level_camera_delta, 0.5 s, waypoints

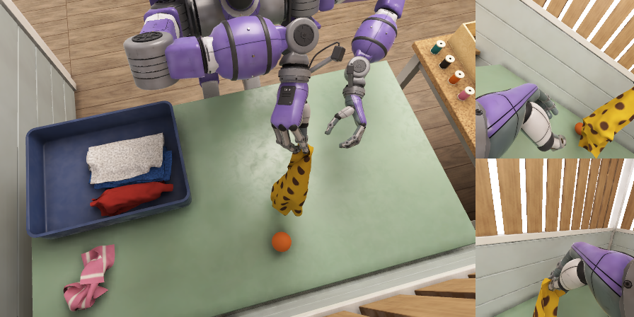R 144 627 277, 34 81 -48, -53 -25 -81, 0, tips 14 42 125, 21 50 125, 2 48 126, -12 47 122. L 304 869 415, -69 38 -62, -66 1 75, 41, tips 15 -19 124, 21 -75 126, 4 -75 125, -13 -75 122. Base. Camera 1040, 1 93 37, 100 -1 0

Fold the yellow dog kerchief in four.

R488500495514484524500t504530487i498482492m502493495 L500500500500500500499t500500500i500500500r500500500 B500500500
